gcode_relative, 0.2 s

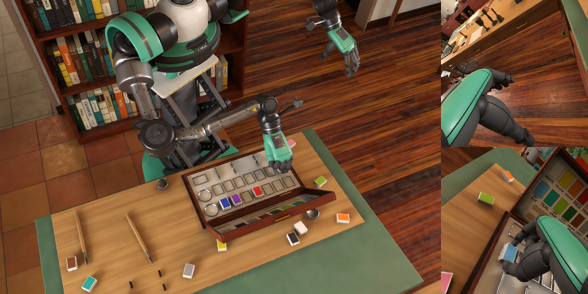R 539 -63 41, 0 4 -100, 91 -40 -1, 18, tips 15 22 124, 15 66 125, 7 45 63, -10 42 56, -22 42 51. L 448 342 149, 1 0 -100, -100 -1 -1, 96, tips 15 12 123, 21 -106 124, 4 -106 125, -13 -107 122, -28 -104 102. Base. Camera 903 -722 1075, -42 44 -79, 72 69 0

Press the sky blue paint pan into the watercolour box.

T1 G91 G1 X-0.1 Y0.1 Z-2.8 A0.0 B0.0 C0.0 S2.6
